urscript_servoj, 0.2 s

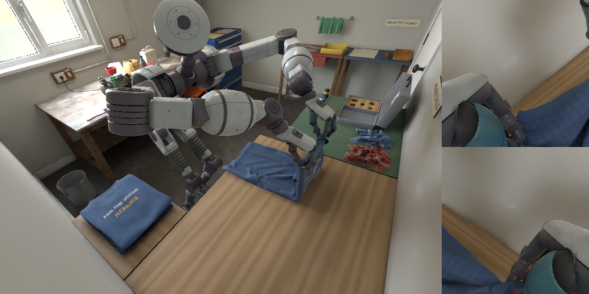R joints 146 40 -120 112 54 -57 85, 800 -99 214, 17 2 -99, 98 6 17, 0, tips 22 49 152, 29 69 154, 5 68 153. L joints 136 48 -108 113 54 -56 69, 799 124 213, 16 -4 -99, -97 17 -17, 0, tips 22 -54 151, 29 -67 153, 6 -70 154. Torso joints 396. Base. Camera 935 -726 797, -51 59 -63, 79 60 -8
servoj([2.5455, 0.7037, -2.0887, 1.9617, 0.9431, -0.9890, 1.4750]) # right
rq_move(255) # right
set_thumb([0.022, 0.049, 0.152]) # right
set_index([0.029, 0.069, 0.154]) # right
set_middle([0.005, 0.068, 0.153]) # right
servoj([2.3779, 0.8348, -1.8782, 1.9648, 0.9474, -0.9847, 1.2093]) # left
rq_move(255) # left
set_thumb([0.022, -0.054, 0.151]) # left
set_index([0.029, -0.067, 0.153]) # left
set_middle([0.006, -0.070, 0.154]) # left
set_torso([0.396])
set_base([0.000, 0.000, 0.0000])

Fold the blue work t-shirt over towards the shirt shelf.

servoj([2.5531, 0.7105, -2.0870, 1.9790, 0.9380, -0.9977, 1.4830]) # right
set_thumb([0.022, 0.058, 0.149]) # right
set_index([0.029, 0.062, 0.151]) # right
set_middle([0.006, 0.066, 0.153]) # right
servoj([2.3840, 0.8424, -1.8761, 1.9824, 0.9417, -0.9931, 1.2174]) # left
set_thumb([0.023, -0.060, 0.148]) # left
set_index([0.029, -0.062, 0.151]) # left
set_middle([0.006, -0.067, 0.153]) # left
set_base([-0.031, 0.000, -0.0001])
